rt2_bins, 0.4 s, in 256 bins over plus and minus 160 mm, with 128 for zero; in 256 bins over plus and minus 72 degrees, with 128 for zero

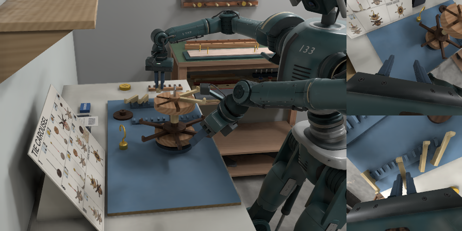R 425 -522 92, 1 1 -100, 94 -34 1, 11. L 446 113 196, 43 -47 -78, -74 -67 -1, 52. Base. Camera 759 1068 756, -22 -87 -44, -97 24 1

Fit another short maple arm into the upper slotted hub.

0 141 188 165 128 128 112 255 128 128 128 128 128 128 133 128 128 128
